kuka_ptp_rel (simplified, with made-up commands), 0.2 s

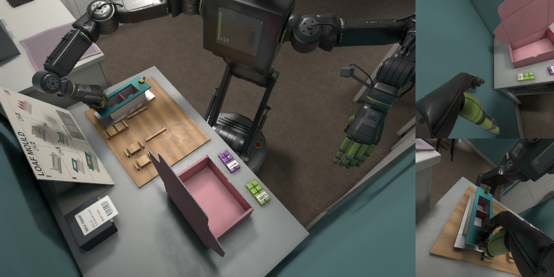R joints 88 46 -103 48 120 -108 -144, 468 -402 106, 0 0 -100, -83 56 0, 11, tips 15 33 124, 24 58 125, 6 59 125, -10 40 66, -21 39 60. L joints 59 112 -45 123 97 -62 18, 345 440 289, 0 0 -100, -100 0 0, 96, tips 15 12 123, 21 -106 124, 4 -106 125, -13 -107 122, -28 -104 102. Torso joints 416. Base. Camera 877 255 942, -48 -22 -85, -45 89 3

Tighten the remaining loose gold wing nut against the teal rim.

R: PTP_REL {A1 -0.31, A2 1.16, A3 0.86, A4 0.62, A5 1.34, A6 1.27, A7 3.95}
R: GRIP(0.0)
R: SET_thumb({thumb_x 2.0, thumb_y 20.0, thumb_z -7.9})
R: SET_index({index_x -2.1, index_y -9.8, index_z -3.4})
R: SET_middle({middle_x 0.0, middle_y -9.3, middle_z -4.1})
R: SET_ring({ring_x 0.0, ring_y 0.1, ring_z -3.0})
R: SET_little({little_x 0.2, little_y -0.1, little_z -1.5})
L: PTP_REL {A1 0.04, A2 0.09, A3 -0.04, A4 0.05, A5 0.05, A6 0.04, A7 -0.03}
